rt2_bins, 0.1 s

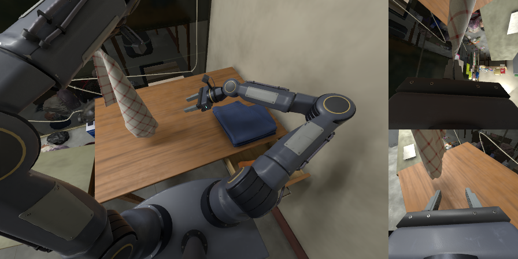R 500 -132 988, 34 77 -54, 91 -42 -2, 60. L 540 126 1285, 54 54 -65, -74 68 -5, 2. Base. Head -17 57. Camera 39 -22 1505, 51 -16 -84, -30 -96 0

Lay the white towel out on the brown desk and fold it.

0 128 129 127 128 128 128 117 128 129 129 129 127 127 255 128 128 128 128 128
